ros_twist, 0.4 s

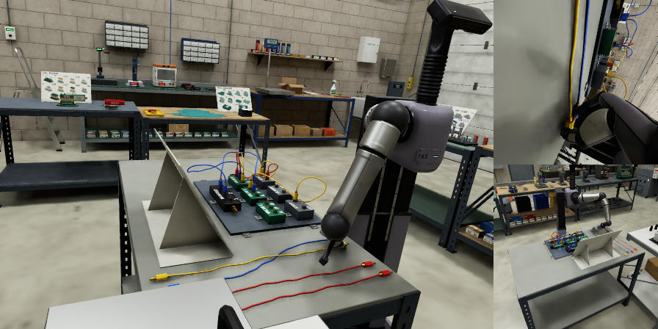R 252 -314 11, -23 71 -67, -95 -31 0, 11, tips 13 23 104, 13 56 105, 5 36 63, -8 34 55. Base. Camera 1104 -745 503, -95 15 -29, 13 99 8

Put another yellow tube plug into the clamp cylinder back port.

twist: {linear: {x: 0.000, y: 0.000, z: 0.000}, angular: {x: -0.01, y: -0.02, z: 0.00}}
gripper: {position: 0.003}
thumb: {thumb_x: 0.000, thumb_y: 0.008, thumb_z: 0.000}
index: {index_x: 0.001, index_y: -0.012, index_z: 0.000}
middle: {middle_x: 0.000, middle_y: 0.000, middle_z: 0.000}
ring: {ring_x: 0.000, ring_y: 0.000, ring_z: 0.000}
cmd_vel: {linear: {x: 0.000, y: 0.000}, angular: {z: 0.000}}
